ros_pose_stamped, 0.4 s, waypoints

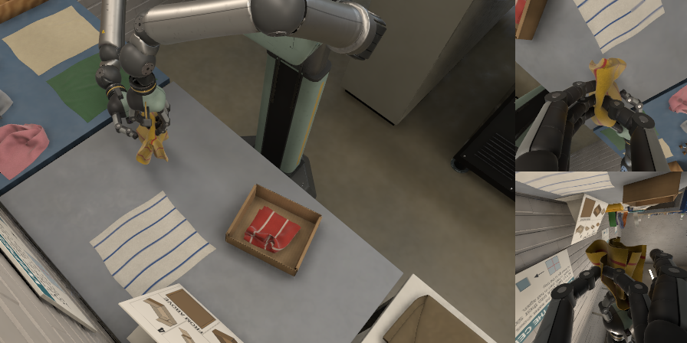R 516 -143 194, 37 93 1, -93 37 0, 0, tips 0 -8 146, 23 78 145, 0 8 147, -23 87 142. L 506 -75 286, 0 0 -100, 70 -71 0, 0, tips 0 8 143, 23 -13 147, 0 -9 148, -23 -13 147. Base. Camera 903 499 1202, -44 -26 -86, -62 78 8
right_pose: {position: {x: 0.5157, y: -0.1435, z: 0.1940}, orientation: {x: -0.395, y: 0.584, z: 0.396, w: 0.588}}
right_gripper: {position: 0.0000}
right_thumb: {thumb_x: 0.0000, thumb_y: -0.0082, thumb_z: 0.1459}
right_index: {index_x: 0.0230, index_y: 0.0778, index_z: 0.1451}
right_middle: {middle_x: 0.0000, middle_y: 0.0083, middle_z: 0.1473}
right_ring: {ring_x: -0.0230, ring_y: 0.0867, ring_z: 0.1415}
left_pose: {position: {x: 0.5061, y: -0.0750, z: 0.2864}, orientation: {x: -0.925, y: -0.379, z: -0.002, w: 0.000}}
left_gripper: {position: 0.0000}
left_thumb: {thumb_x: 0.0000, thumb_y: 0.0080, thumb_z: 0.1429}
left_index: {index_x: 0.0230, index_y: -0.0127, index_z: 0.1467}
left_middle: {middle_x: 0.0000, middle_y: -0.0095, middle_z: 0.1484}
left_ring: {ring_x: -0.0230, ring_y: -0.0132, ring_z: 0.1466}
base: {forward: 0.0000, left: 0.0000, turn_left: 0.000}

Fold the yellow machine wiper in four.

right_pose: {position: {x: 0.5158, y: -0.1488, z: 0.1940}, orientation: {x: -0.395, y: 0.584, z: 0.396, w: 0.588}}
right_thumb: {thumb_x: 0.0000, thumb_y: 0.0107, thumb_z: 0.1361}
right_index: {index_x: 0.0230, index_y: 0.0784, index_z: 0.1447}
right_middle: {middle_x: 0.0000, middle_y: -0.0193, middle_z: 0.1327}
right_ring: {ring_x: -0.0230, ring_y: 0.0890, ring_z: 0.1400}
left_pose: {position: {x: 0.5062, y: -0.0749, z: 0.2866}, orientation: {x: -0.925, y: -0.380, z: -0.003, w: 0.000}}
left_thumb: {thumb_x: 0.0000, thumb_y: -0.0016, thumb_z: 0.1381}
left_index: {index_x: 0.0230, index_y: -0.0130, index_z: 0.1470}
left_middle: {middle_x: 0.0000, middle_y: 0.0047, middle_z: 0.1424}
left_ring: {ring_x: -0.0230, ring_y: -0.0124, ring_z: 0.1466}
